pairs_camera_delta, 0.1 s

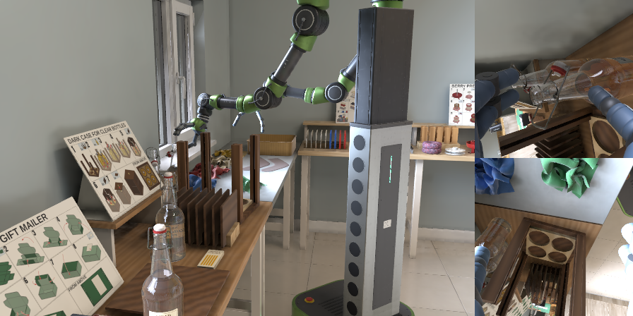R 60 -162 2297, -21 97 -16, 98 21 -1, 126, tips 0 -75 145, 12 74 146, -12 74 146. L -265 -84 2131, -65 62 -44, 39 77 50, 69, tips 0 44 145, 12 -42 146, -12 -43 146. Base. Camera 1414, -1 -98 -21

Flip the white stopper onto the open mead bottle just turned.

R: position x=+0 y=+0 z=+0 thumb thumb_x=+0 thumb_y=+0 thumb_z=+0 index index_x=+0 index_y=+0 index_z=+0 middle middle_x=+0 middle_y=+0 middle_z=+0 | L: position x=-14 y=+13 z=-10 rotation rx=+0.0 ry=+0.5 rz=+0.0 grip=+1 thumb thumb_x=+0 thumb_y=+0 thumb_z=+0 index index_x=+0 index_y=+0 index_z=+0 middle middle_x=+0 middle_y=+0 middle_z=+0 | base forward=+0 left=+0 turn_left=+0.0
